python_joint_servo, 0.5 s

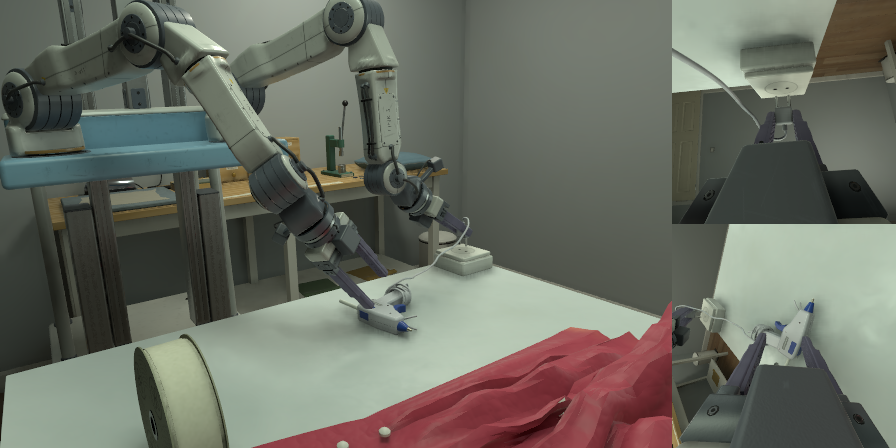R joints -29 70 73 -110 -37 130, 739 224 953, 0 64 -77, 35 -72 -60, 52. L joints 27 63 112 -113 54 -5, 608 552 968, 0 83 -56, -100 0 0, 25. Torso joints 875. Camera 1362 -214 1242, -83 50 -23, 52 85 -4
right.servo_j([-0.505, 1.226, 1.277, -1.926, -0.641, 2.273])
right.gripper.move(0.052)
left.servo_j([0.465, 1.101, 1.960, -1.981, 0.944, -0.095])
left.gripper.move(0.025)
torso.move(0.875)

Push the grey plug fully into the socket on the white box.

right.servo_j([-0.367, 1.048, 1.507, -1.942, -0.697, 2.148])
right.gripper.move(0.060)
left.servo_j([0.464, 1.178, 1.910, -1.998, 0.955, -0.064])
left.gripper.move(0.000)
